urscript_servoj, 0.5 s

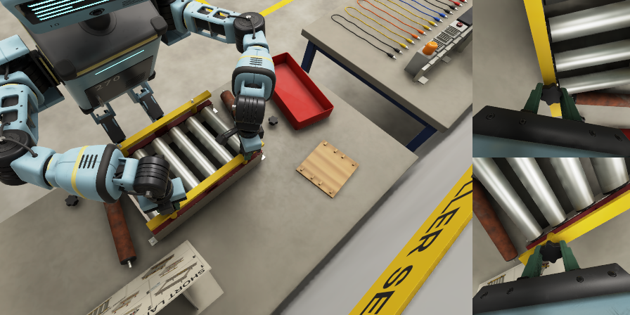R joints 134 22 -102 71 104 -88 66, 616 -145 947, 0 0 -100, 33 94 0, 33. L joints 130 22 -95 70 -81 92 -66, 615 144 948, 0 0 -100, -92 40 0, 33. Torso joints 360. Base. Camera 923 -191 1716, -35 34 -87, 65 76 3
servoj([2.3368, 0.3870, -1.7802, 1.2351, 1.8159, -1.5275, 1.1588]) # right
rq_move(177) # right
servoj([2.2706, 0.3897, -1.6594, 1.2289, -1.4134, 1.6047, -1.1497]) # left
rq_move(178) # left
set_torso([0.360])
set_base([0.000, 0.000, 0.0000])

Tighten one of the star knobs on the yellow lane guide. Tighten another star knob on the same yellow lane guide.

servoj([2.3795, 0.3726, -1.8550, 1.2376, 1.8635, -1.4986, 2.3104]) # right
rq_move(201) # right
servoj([2.2461, 0.3957, -1.6164, 1.2499, -1.4599, 1.6232, -2.2916]) # left
rq_move(201) # left
